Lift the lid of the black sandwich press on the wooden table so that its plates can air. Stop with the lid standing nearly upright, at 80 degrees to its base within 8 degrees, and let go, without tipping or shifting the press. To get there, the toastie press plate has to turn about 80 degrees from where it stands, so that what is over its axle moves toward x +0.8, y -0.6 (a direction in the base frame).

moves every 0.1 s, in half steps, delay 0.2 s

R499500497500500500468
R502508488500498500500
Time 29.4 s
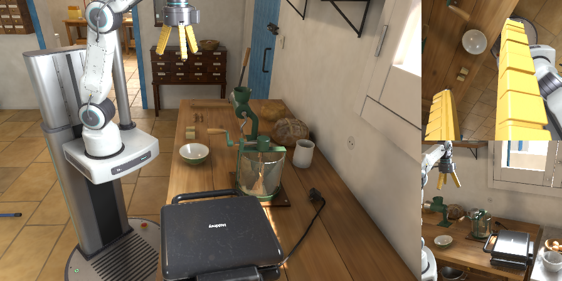C529 R474548474500600500433500425101e416519478

R506524473501494498500
R508542457499488497500
R512558442498482495500
R514566434498478492500
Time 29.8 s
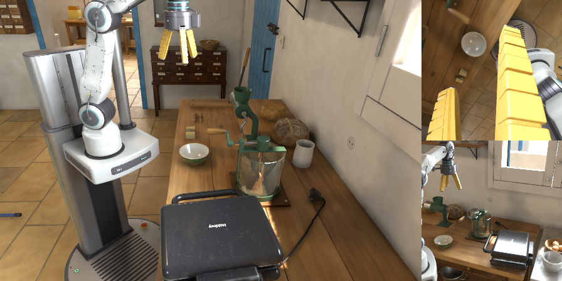C529 R475553469501600500437500422084e415519477

R515570433497474494500
R514570434495470493500
R514572434493468492500
R514572434493466492500
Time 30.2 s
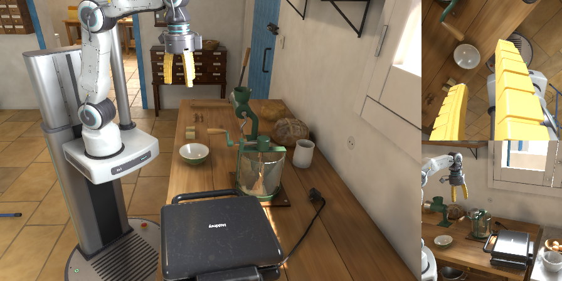C529 R479568455506600498453501411069e412518475

R514574434492464493500
R513574436491464492500
R512576438491466492500
R511576440490466494500
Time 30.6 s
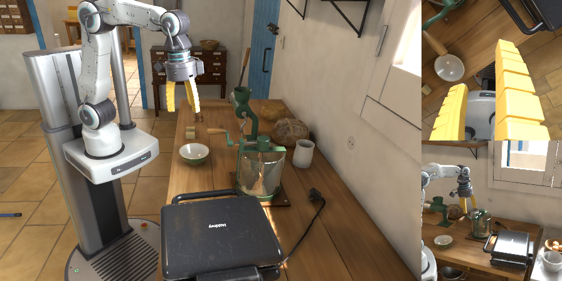C529 R482585442512599495478497402069e414519472

R513578441490468494500
R512580442489470496500
R511580444489472496500
R511582449490476497500
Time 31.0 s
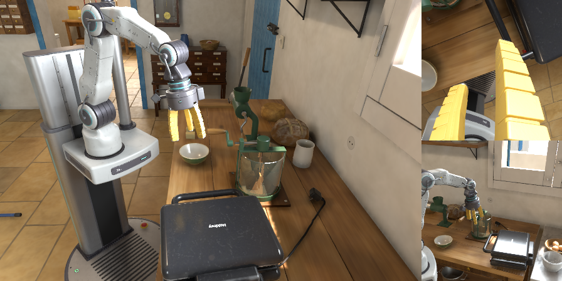C529 R485602430517598490503490401069e419521466

R513584452492480498500
R513576461494488499500
R508564473497496498500
R505546482
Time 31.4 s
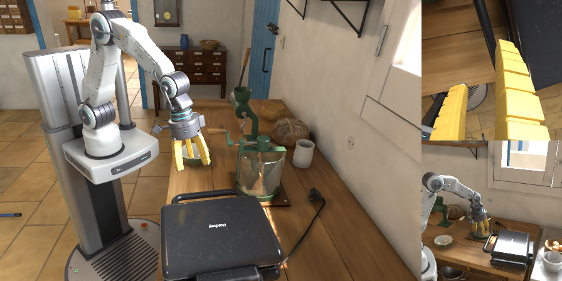C529 R488620420519597487517484403069e428526459

R504530489
R501518494
hold
hold
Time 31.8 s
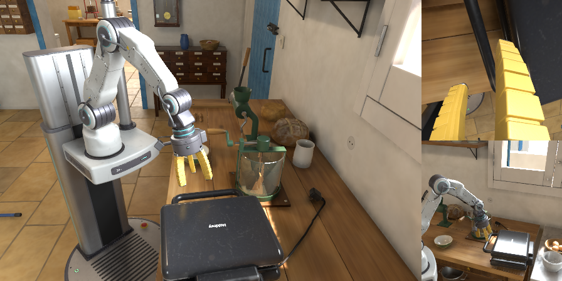C529 R489628418520597486517483403069e432529455

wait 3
R499500497
hold
hold
R499502497
R505516496
R510532494
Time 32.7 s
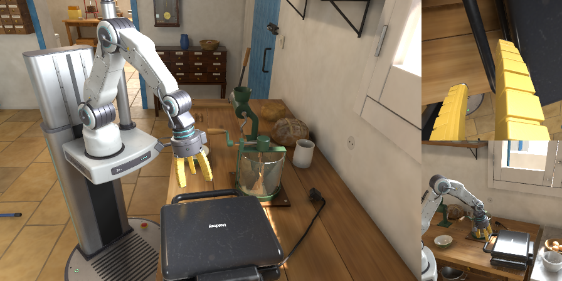C529 R489628418520597486517483403069e432529455

R514546492
R512556491
R512560491
R512558491500500500460
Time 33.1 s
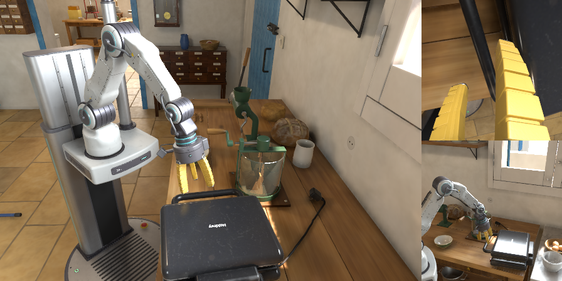C529 R491636416520597487517483403069e438534451

R511550492500500500460
R508542493500500500460
R505532496
R502520497500500500461
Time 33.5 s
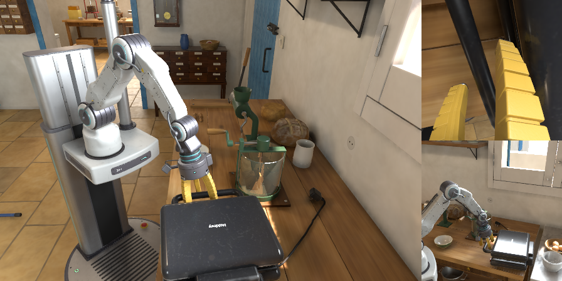C529 R494649414520597487517483403067e445541447

R502508497
hold
R498500499
R498500499498500499483
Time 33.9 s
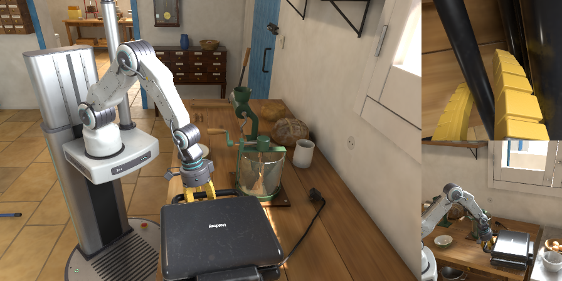C529 R495652414520597487517483403039e446543446

hold
R498498499500500500500
hold
hold
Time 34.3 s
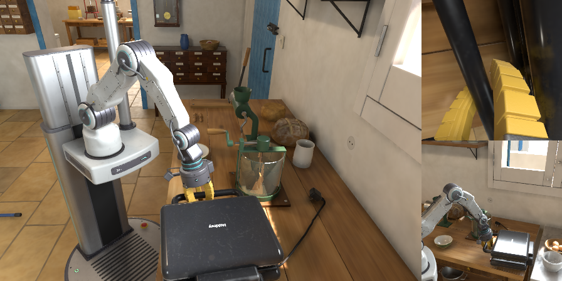C529 R495652414520597486517483403020e446543446

hold
R498482499499500497500
R498460499497500496500
R499444493497498494500
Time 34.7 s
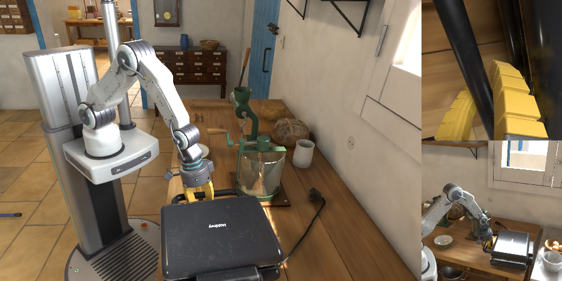C529 R495651414521597486517483403020e445542447

R502432488493498492500
R505418480491498491500
R506408473491498488500
R508406465491498488506
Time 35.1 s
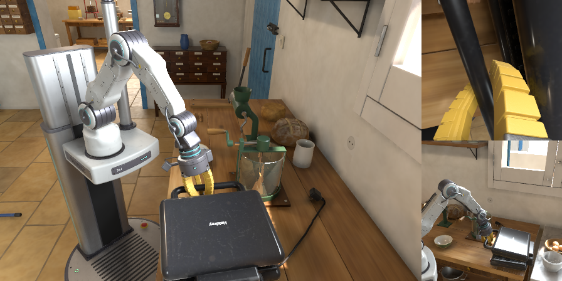C529 R495637412526595482518477404019e438535451

R510408458490498490500
R512410450488498489500
R513414445488498489500
R513418441487498490500
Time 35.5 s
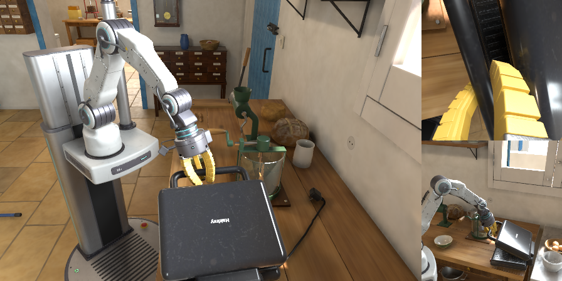C529 R497618405534591475517468407018e430529454

R514420434485498489500
R514426430484498491500
R515432424484498491500
R516438419485500494500
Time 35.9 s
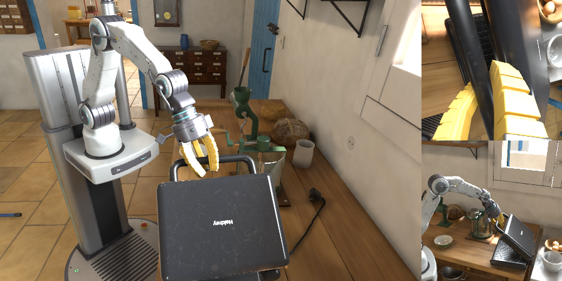C529 R500600392540585466516457411019e427528453

R516444415485500494500
R515448412483498493500
R515454412482498495500
R516460410482498495500
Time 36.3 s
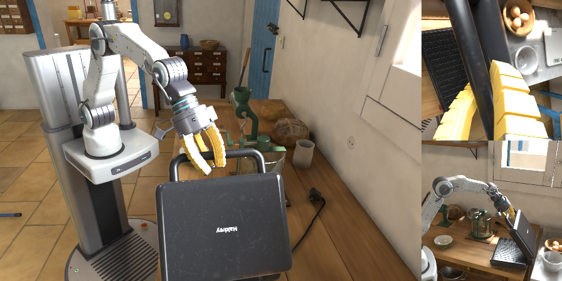C529 R503588375544579457515447417019e429532446

R514464409482500495500
R514472418485500494500
R511480431487500495500
R508486445489500496500
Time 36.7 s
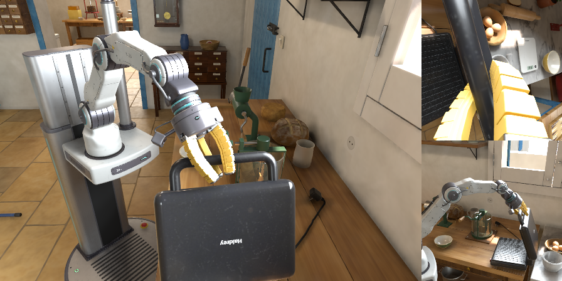C529 R507580356546572448514437424019e434540437

R505490459492500498500
R503494474494500499500
R502496485497500498519
R499498493
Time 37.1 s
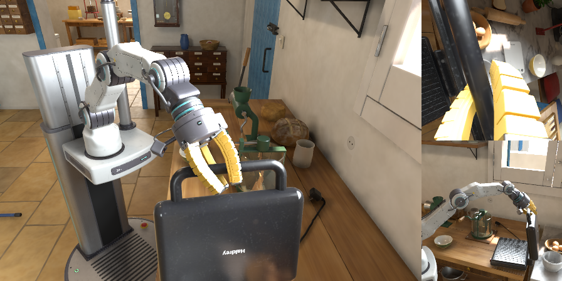C529 R509578347548568444513432428019e437547431

R499498497500500500500
hold
hold
hold
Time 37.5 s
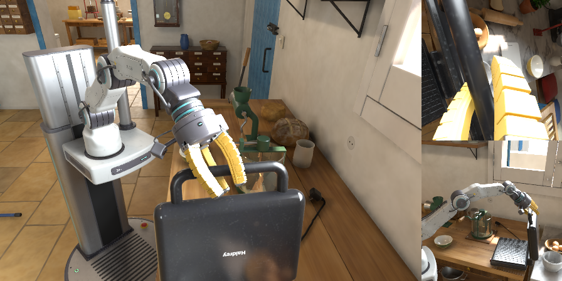C529 R509578346548567444513431429039e437548430

hold
hold
R492492507500500500511
R486484513500500500517
hold
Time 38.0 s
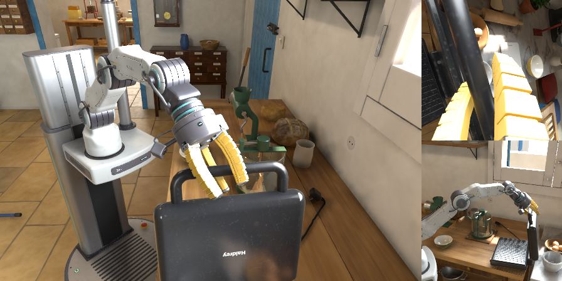C529 R508577346548567444513431429040e437547431

R496496503
hold
hold
hold
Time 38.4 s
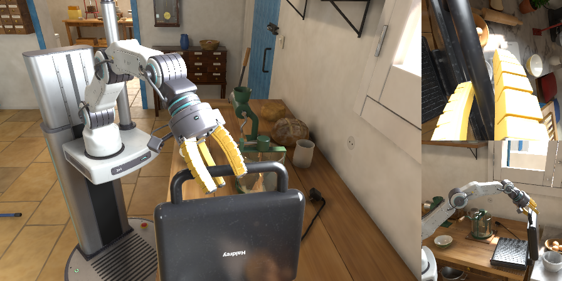C529 R507575348548567444513431429057e436545432

R496498503500500500540
R489486512500500500540
R477468524500500500536
R464450539
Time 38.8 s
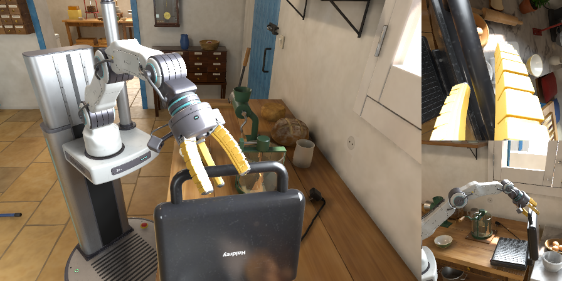C529 R506574349548567444513431429072e435543433

R456440549
R452436553
R454438552
R459446544
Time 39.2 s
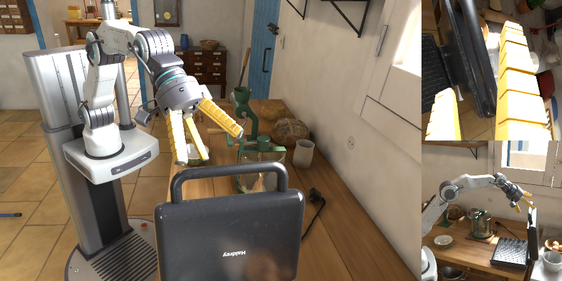C529 R498562359548567443513431429100e426532443

R468456537
R476468526
R483478518
R492488507
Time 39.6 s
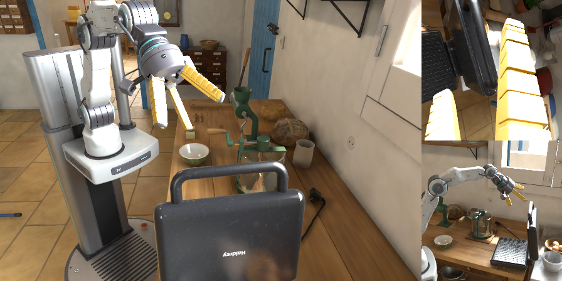C529 R490551368548567443513431429100e419526451

hold
hold
hold
hold
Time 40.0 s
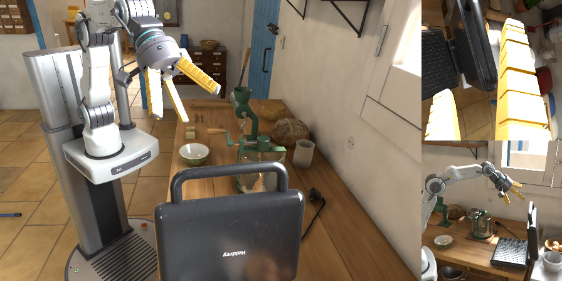C529 R490550368548567444513431429100e419525452

hold
hold
hold
hold
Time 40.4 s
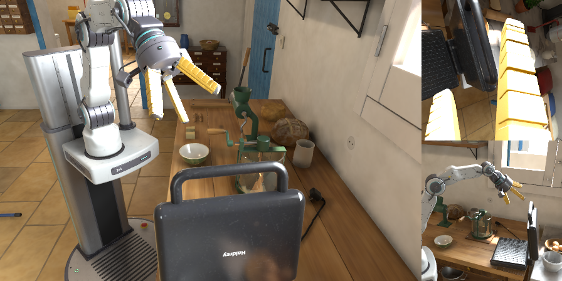C529 R490550368548567444513431429100e419525452

hold
hold
hold
hold
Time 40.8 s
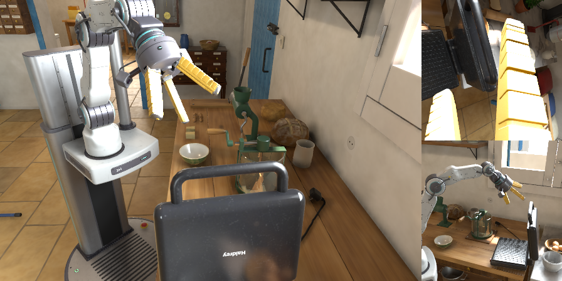C529 R490550368548567444513431429100e419525452

done
